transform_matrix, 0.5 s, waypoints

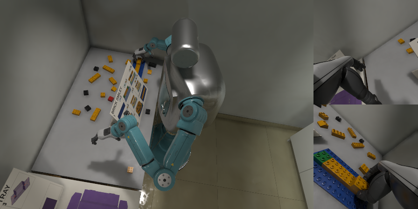R 235 -532 41, 1 0 -100, 96 -29 1, 25, tips 14 23 124, 21 63 126, 4 64 125. L 463 234 243, 0 0 -100, -100 0 0, 96, tips 15 12 123, 21 -106 124, 4 -106 125. Base. Camera 368 666 1232, -16 -53 -83, -99 12 11
right matrix: 0.292 0.956 0.010 0.235 0.956 -0.292 0.004 -0.532 0.007 0.008 -1.000 0.041; gripper: 0.025; thumb: 0.014 0.023 0.124; index: 0.021 0.063 0.126; middle: 0.004 0.064 0.125
left matrix: 0.000 -1.000 -0.005 0.463 -1.000 0.000 -0.002 0.234 0.002 0.005 -1.000 0.243; gripper: 0.096; thumb: 0.015 0.012 0.123; index: 0.021 -0.106 0.124; middle: 0.004 -0.106 0.125
base: 0.000 0.000 0.000

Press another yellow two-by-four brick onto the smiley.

right matrix: 0.301 0.954 0.000 0.235 0.954 -0.301 0.009 -0.532 0.008 -0.002 -1.000 0.061; gripper: 0.032; thumb: 0.014 0.020 0.124; index: 0.021 0.067 0.126; middle: 0.004 0.068 0.125
left matrix: 0.001 -1.000 -0.001 0.463 -1.000 -0.001 0.000 0.233 0.000 0.001 -1.000 0.244
base: 0.000 0.001 0.000
